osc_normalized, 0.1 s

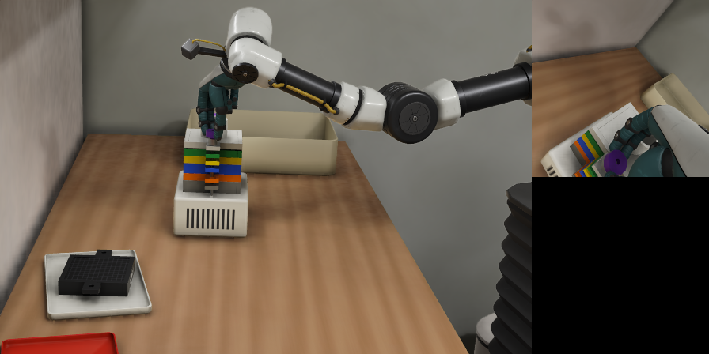R 668 -316 209, 0 0 -100, 23 -97 0, 21, tips 15 29 124, 24 65 125, 6 64 125, -10 40 65, -21 39 58. Base. Camera 948 1258 623, -23 -93 -30, -97 22 5

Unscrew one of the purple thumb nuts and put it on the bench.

[0.000, 0.000, 0.000, 0.000, 0.001, 0.056, 0.90, 0.000, 0.000, 0.000, 0.000, 0.000, 0.000, 0.000, 0.000, 0.000, 0.000, 0.003, -0.007, 0.000, 0.000, 0.000, 0.000, 0.000, 0.000]
